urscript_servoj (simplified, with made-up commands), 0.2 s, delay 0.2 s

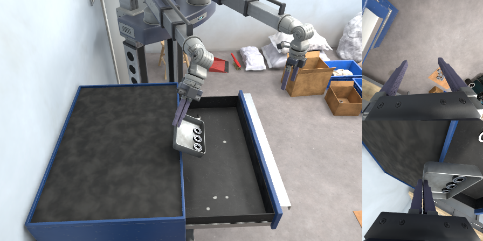R joints 28 125 107 -37 -65 20, 632 -634 1052, 11 -68 -73, 67 59 -45, 2. L joints -17 176 181 0 -90 17, 774 -57 987, 0 0 -100, 0 100 0, 80. Torso joints 737. Camera 1130 -1135 1720, -51 53 -68, 73 68 -1
right: servoj([0.4974, 0.125, 0.107, -0.6442, -1.1378, 0.3486])
right: rq_move(247)
left: servoj([-0.3030, 0.176, 0.181, -0.0011, -1.5696, 0.3037])
left: rq_move(0)
set_torso([0.737])

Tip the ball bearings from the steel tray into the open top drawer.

right: servoj([0.3727, 0.143, 0.126, -0.9607, -1.2318, 0.2669])
right: rq_move(254)
